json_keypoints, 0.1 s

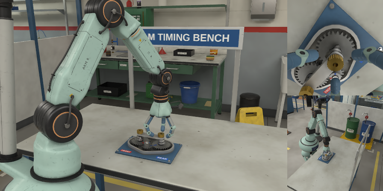R 399 -106 78, 0 0 -100, -93 -37 0, 60, tips 0 -38 139, 33 19 140, -33 20 139. Base. Camera -507 -695 581, 77 57 -29, 59 -80 -2
{"arm": {"points": [399.2, -106.2, 197.9, 436.4, -91.8, 77.9, 362.0, -121.2, 78.0], "thumb": [0.0, -38.0, 139.1], "index": [32.9, 19.0, 139.5], "middle": [-32.7, 19.6, 139.4]}, "base": [0.0, 0.0, 0.000]}

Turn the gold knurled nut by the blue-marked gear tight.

{"arm": {"points": [398.3, -106.0, 231.9, 437.6, -90.5, 112.7, 363.4, -120.6, 111.2], "thumb": [0.0, -37.6, 139.9], "index": [32.7, 19.0, 139.6], "middle": [-32.7, 19.4, 139.5]}}
